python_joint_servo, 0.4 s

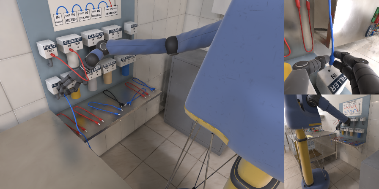R joints 59 6 -73 73 -45 -15 38, 851 358 985, 20 70 -68, -16 71 68, 7, tips 0 -16 176, 15 13 178, -15 14 178. Torso joints 896. Base. Camera -124 678 1644, 58 -58 -57, -69 -73 4
arm.servo_j([1.034, 0.111, -1.269, 1.276, -0.789, -0.259, 0.658])
arm.gripper.move(0.007)
arm.move_thumb(0.000, -0.016, 0.176)
arm.move_index(0.015, 0.013, 0.178)
arm.move_middle(-0.015, 0.014, 0.178)
torso.move(0.896)
base.move(0.000, 0.000, 0.000)

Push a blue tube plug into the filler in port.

arm.servo_j([1.041, 0.101, -1.262, 1.242, -0.794, -0.242, 0.655])
arm.gripper.move(0.000)
arm.move_thumb(0.000, -0.001, 0.170)
arm.move_index(0.015, 0.002, 0.173)
arm.move_middle(-0.015, 0.001, 0.173)
